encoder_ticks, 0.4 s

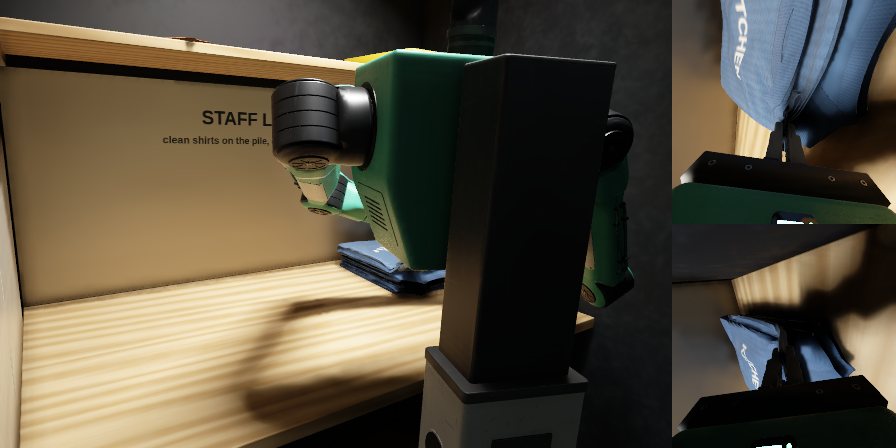R joints 18 32 -11 89 -132 55 -109, 705 -349 89, 68 31 -67, -60 -28 -75, 7. L joints 68 -12 -105 68 28 -94 26, 615 -137 86, 67 32 -66, -60 -28 -75, 5. Torso joints 732. Base. Camera -638 362 493, 95 -22 -21, -22 -98 4
2258,2408,1924,3059,549,2674,804,7,2817,1912,854,2825,2368,979,2346,5,732,0,0,2048

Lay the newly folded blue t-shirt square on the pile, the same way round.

2220,2411,1945,3076,585,2615,770,5,2814,1898,825,2831,2331,947,2373,5,732,0,0,2048
